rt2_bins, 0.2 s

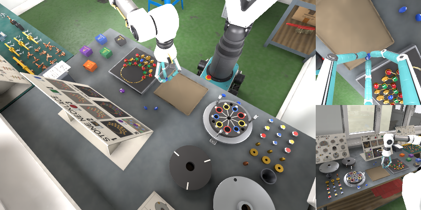R 503 -175 52, 0 1 -100, 30 -96 0, 12, tips 0 -11 199, 10 6 199, -12 7 199. Base. Camera 898 60 668, -37 -29 -88, -51 86 -7

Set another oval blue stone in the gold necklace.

0 123 101 131 127 128 102 255 128 128 128 129 128 128 128 128 128 128 128 128
